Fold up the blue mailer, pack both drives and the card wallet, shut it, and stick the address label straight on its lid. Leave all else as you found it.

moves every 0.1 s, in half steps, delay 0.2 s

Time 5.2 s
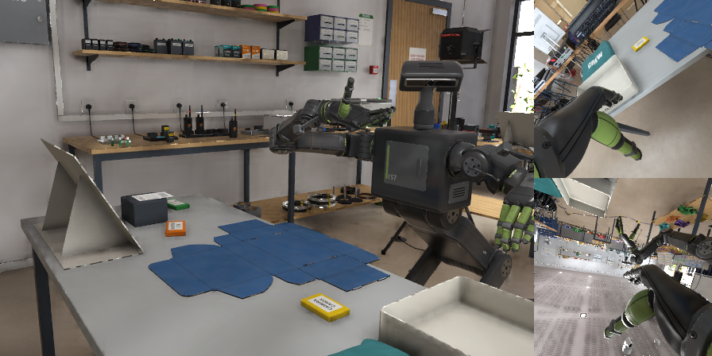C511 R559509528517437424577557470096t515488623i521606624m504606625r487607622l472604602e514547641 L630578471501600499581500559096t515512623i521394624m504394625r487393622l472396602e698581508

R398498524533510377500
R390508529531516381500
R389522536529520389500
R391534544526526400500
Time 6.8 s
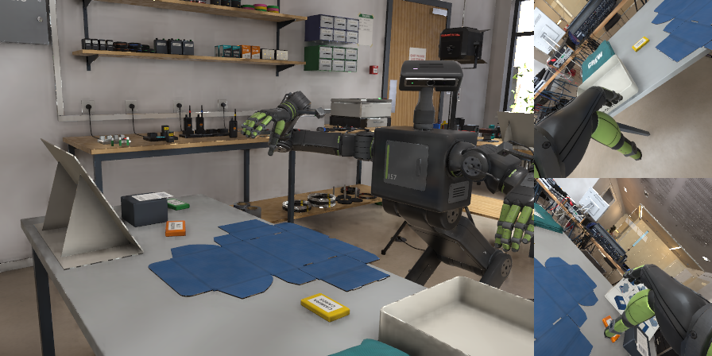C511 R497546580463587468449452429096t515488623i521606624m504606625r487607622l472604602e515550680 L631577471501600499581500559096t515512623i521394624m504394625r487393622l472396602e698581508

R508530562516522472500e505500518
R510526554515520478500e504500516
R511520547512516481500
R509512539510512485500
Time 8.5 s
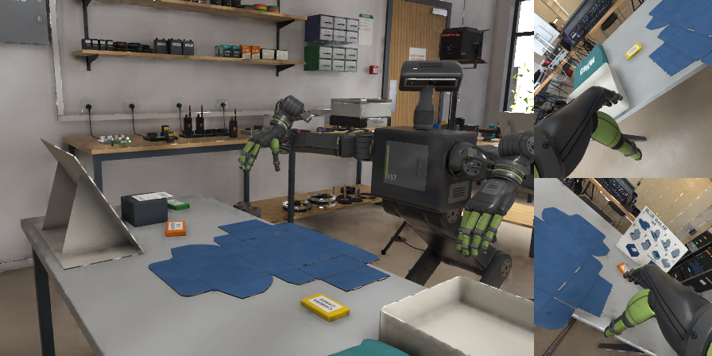C511 R497567597493600495419492442096t515488623i521606624m504606625r487607622l472604602e516553683 L610582475503600500581498559096t515512623i521394624m504394625r487393622l472396602e698561503

R474544467502500496500 L404524521e402386487
R473546465504500495500 L396524520503500501500e387410489
R474546467504500495500 L396524520
R476546466503498494500 L396524520
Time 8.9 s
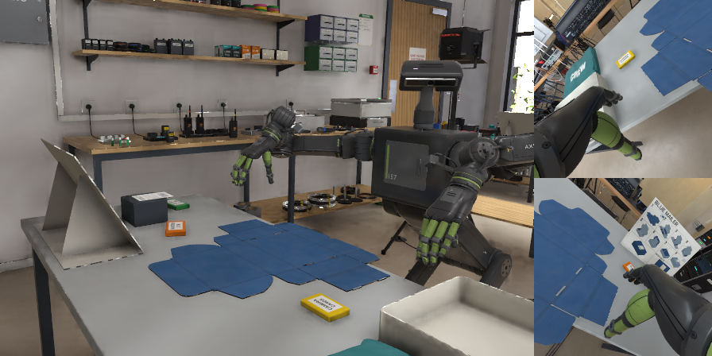C511 R492576590497600497419496442096t515488623i521606624m504606625r487607622l472604602e514557677 L591587479504600501580496559096t515512623i521394624m504394625r487393622l472396602e684526501

R476544466502498496500 L397522522501500502500
R476544466502500496500 L397522522
R476544466504500495500 L397522522503500501500
R474544467504500495500 L397522522e394520503
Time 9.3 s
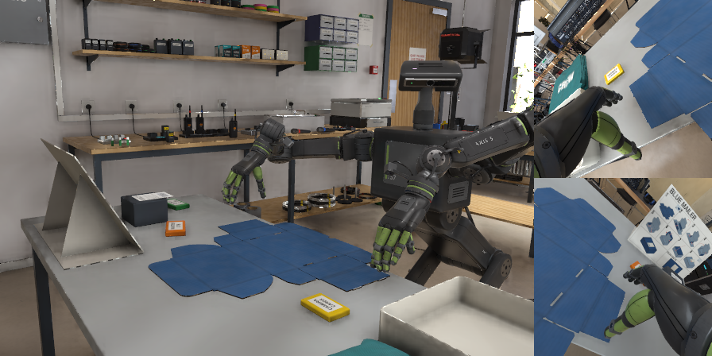C511 R486587583501600501419501441096t515488623i521606624m504606625r487607622l472604602e513561670 L568593483505600503581494559096t515512623i521394624m504394625r487393622l472396602e658516500

R475544468502500496500 L397522522500500500500e401534504
R483532475501500497500 L427516517
R494512490 L468506509
L495496503
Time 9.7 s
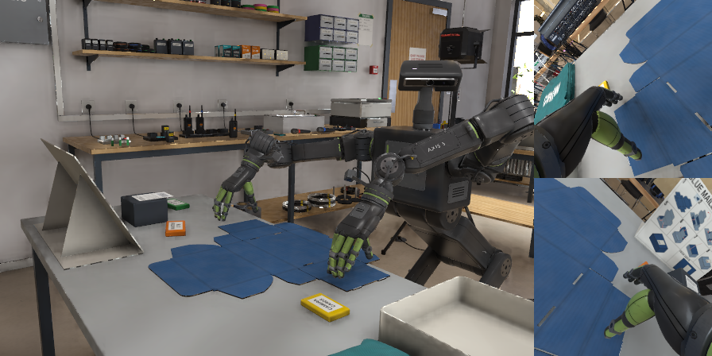C511 R480597575505600504420506441096t515488623i521606624m504606625r487607622l472604602e513564661 L546598488506600504581493559096t515512623i521394624m504394625r487393622l472396602e634519501

L503496501501500502500
hold
R500500500
R502510503 L499508503
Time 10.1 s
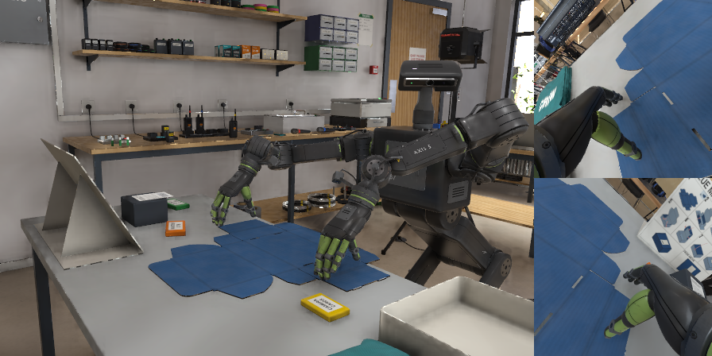C511 R479599574505600504420507441096t515488623i521606624m504606625r487607622l472604602e513565660 L542599489506600504581493559096t515512623i521394624m504394625r487393622l472396602e631520502

R502522508500502500500 L499520505e493516495
R502528508 L499528505e492522493
R502526503 L501528502
R501518502 L501518502
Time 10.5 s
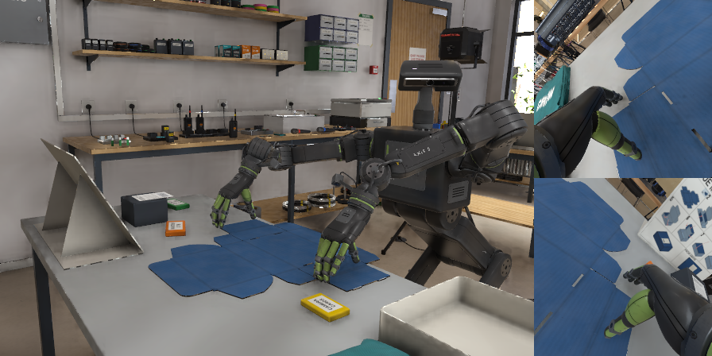C511 R479602574506600504419507441096t515488623i521606624m504606625r487607622l472604602e513566660 L541601489506600504581493559096t515512623i521394624m504394625r487393622l472396602e630522501

hold
R500502500
L503514501502502496500m501498501
hold
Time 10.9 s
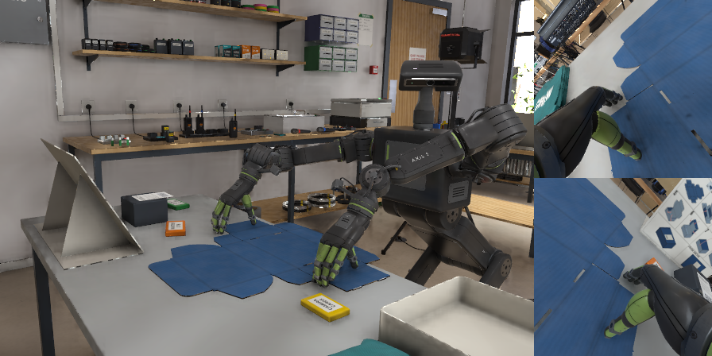C511 R480606575505600504419506441096t515488623i521606624m504607625r487607622l472604602e513568661 L541604489504600503581495559096t515512623i521394624m503395625r487393622l472396602e629523501

hold
R500506500 Lm501496501
R500514500
R500518500
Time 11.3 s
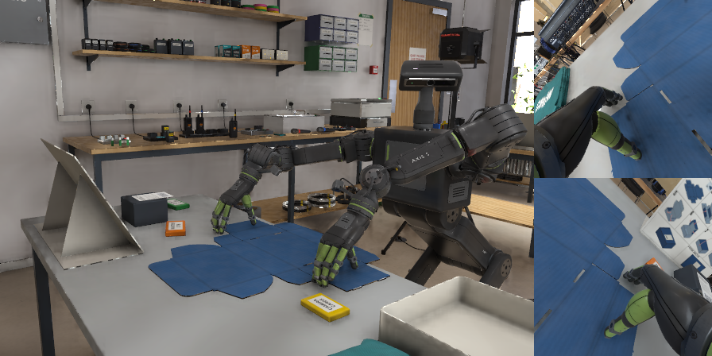C511 R479606575505600504419506442096t515488623i521606624m504606625r487607622l472604602e513568661 L541604489504600502581496558096t515512623i521394624m503396625r487393622l472396602e629523501

Lm502496501
Lm502496500
hold
Rm500502501 Lm502495500
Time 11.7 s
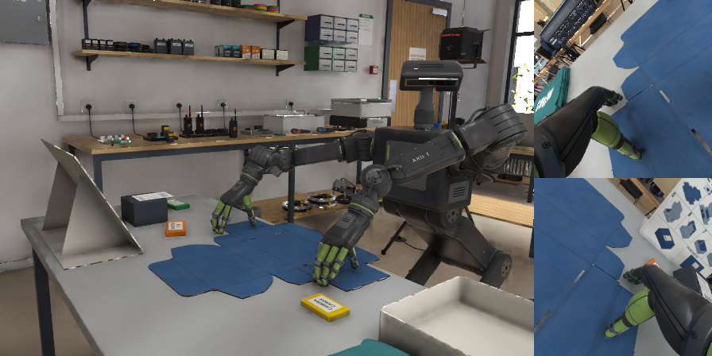C511 R479606575503600502419504442096t515488623i521606624m504605625r487607622l472604602e514569661 L541604489503600502581496558096t515512623i521394624m504395626r487393622l472396602e629523501

R502512503 L504510502
R506506506m500502502 L506504506
R511504512 L513502511504500495500
R519504517503500494500 L521502516504500495500
R530504524505500493500 L529500523504500495500m501501500
